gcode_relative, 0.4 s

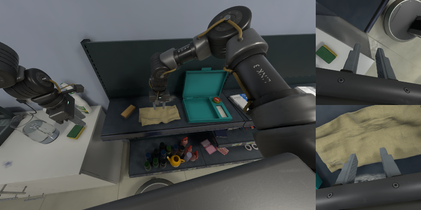R 537 -115 77, 0 -1 -100, 11 99 -1, 44. L 448 254 187, 4 -14 -99, -97 -24 0, 30. Base. Head -13 49. Camera 126 -16 577, 65 -14 -75, -22 -98 0

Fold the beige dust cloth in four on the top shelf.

T1 G91 G1 X0.0 Y0.6 Z-7.2 A0.4 B-0.1 C0.2 S43.8
